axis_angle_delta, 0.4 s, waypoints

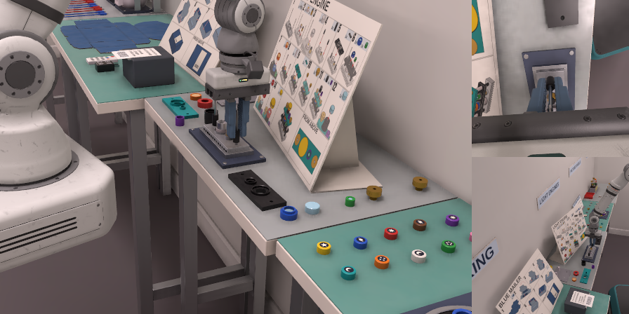R 455 -31 57, 0 0 -100, -97 25 0, 12. Base. Camera -191 -827 481, 57 70 -42, 78 -62 2

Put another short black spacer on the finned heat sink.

position: 0.0 0.0 -0.7; rotation: -0.12 -0.99 0.00 0.1; gripper: 1.0
base: 0.0 0.0 0.0
